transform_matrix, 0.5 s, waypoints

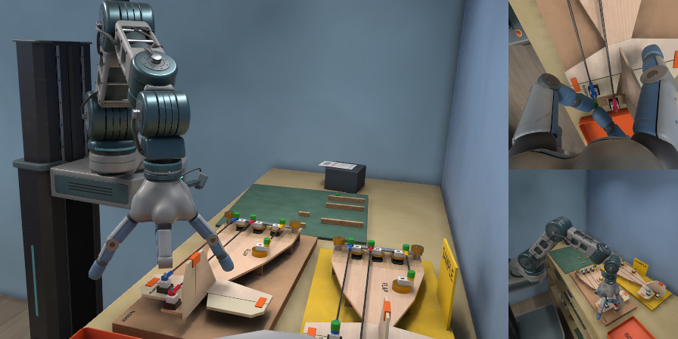R 447 -454 888, 0 0 -100, 55 -84 0, 4, tips 0 -11 128, 108 0 150, 0 12 128, -107 0 151. Base. Camera 848 -1126 1254, -34 91 -24, 93 35 4
matrix: 0.836 0.549 0.000 0.447 0.549 -0.836 0.000 -0.454 0.000 0.000 -1.000 0.888; gripper: 0.004; thumb: 0.000 -0.011 0.128; index: 0.108 0.000 0.150; middle: 0.000 0.012 0.128; ring: -0.107 0.000 0.151
base: 0.000 0.000 0.000

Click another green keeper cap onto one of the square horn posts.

matrix: 0.835 0.550 0.002 0.447 0.550 -0.835 -0.003 -0.454 0.000 0.003 -1.000 0.882; gripper: 0.000; thumb: 0.000 -0.010 0.126; index: 0.107 0.000 0.151; middle: 0.000 0.009 0.126
base: 0.000 0.000 0.001
